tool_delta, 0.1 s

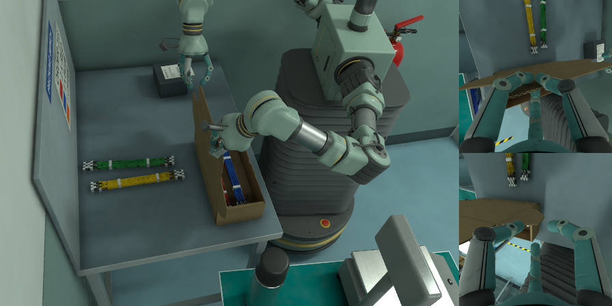R -38 847 1010, 5 93 -37, 27 35 90, 44, tips 0 -30 146, 26 15 146, -26 14 147. L 39 791 699, -41 85 33, -53 -52 67, 7, tips 0 9 148, 10 -6 147, -12 -7 147. Base. Camera 1077, 7 76 65, 100 -9 0

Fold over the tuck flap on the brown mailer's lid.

R500500500500500500501t500500500i500500500m500500500 L500499501500500500494t500496499i495503500m499500500 B500500500
